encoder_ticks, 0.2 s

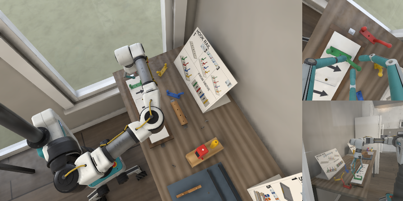R joints 97 0 -86 76 -98 84 -95, 541 220 113, 18 14 -97, 97 -16 16, 34, tips 0 -23 199, 20 12 200, -20 12 200. Torso joints 279. Base. Camera 350 -448 1176, 15 40 -90, 85 -51 -9
3156,2050,1069,2918,938,3006,966,34,0,-23,199,20,12,200,-20,12,200,279,0,0,2048

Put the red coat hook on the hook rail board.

3186,1983,1079,2810,926,3000,953,34,0,-24,199,20,12,200,-20,12,200,279,0,0,2048
